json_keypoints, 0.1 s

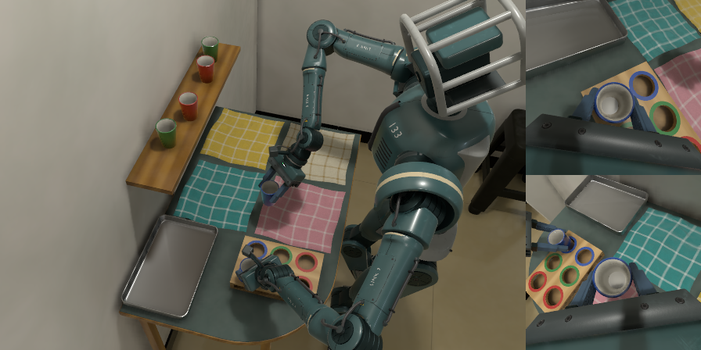R 418 41 916, 45 45 -77, 72 -70 0, 55. L 418 261 829, 50 -41 -76, -63 -78 0, 54. Base. Camera 239 876 2064, 14 -61 -78, -97 -26 2
{"right": {"points": [363.9, -13.6, 1008.8, 390.6, 67.2, 916.1, 444.5, 14.6, 916.4]}, "left": {"points": [357.6, 309.6, 920.5, 394.7, 232.4, 828.8, 441.2, 289.4, 829.1]}, "base": [0.0, 0.0, 0.000]}

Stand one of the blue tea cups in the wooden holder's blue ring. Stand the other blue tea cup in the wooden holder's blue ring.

{"right": {"points": [363.7, -13.6, 1008.9, 391.8, 65.8, 916.4, 443.0, 15.9, 916.6]}, "left": {"points": [357.3, 309.8, 915.5, 395.5, 233.9, 823.8, 439.8, 288.4, 824.1]}, "base": [-0.1, -0.1, 0.000]}
